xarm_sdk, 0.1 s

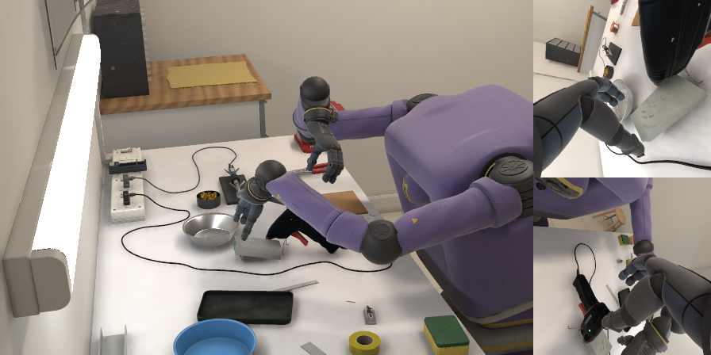R 487 -39 199, 36 12 -92, -34 94 -1, 66, tips 17 -1 106, 26 81 107, 7 81 107. L 685 -21 86, 43 -1 -90, 3 100 0, 76, tips 17 6 106, 26 -86 107, 7 -86 107. Camera 878 1544 883, -15 -91 -39, -98 18 -4
right.set_servo_cartesian([487.2, -38.6, 199.3, -179.4, 22.5, -159.9])
right.set_gripper_position(678)
right.move_thumb(16.7, -0.6, 105.7)
right.move_index(26.3, 80.9, 106.8)
right.move_middle(7.2, 80.9, 106.8)
left.set_servo_cartesian([685.1, -20.6, 85.7, 179.8, 25.4, 178.1])
left.set_gripper_position(782)
left.move_thumb(16.9, 5.7, 105.7)
left.move_index(26.3, -85.9, 106.6)
left.move_middle(7.2, -85.9, 106.6)

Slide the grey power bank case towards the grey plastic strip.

right.set_servo_cartesian([487.3, -38.6, 199.3, -179.4, 22.5, -159.9])
right.set_gripper_position(679)
right.move_thumb(16.8, -0.8, 105.7)
right.move_index(26.3, 81.2, 106.8)
right.move_middle(7.2, 81.2, 106.8)
left.set_servo_cartesian([684.7, -18.6, 81.9, 179.8, 25.4, 178.1])
left.move_thumb(16.9, 4.7, 105.7)
left.move_index(26.3, -85.7, 106.6)
left.move_middle(7.2, -86.1, 106.6)
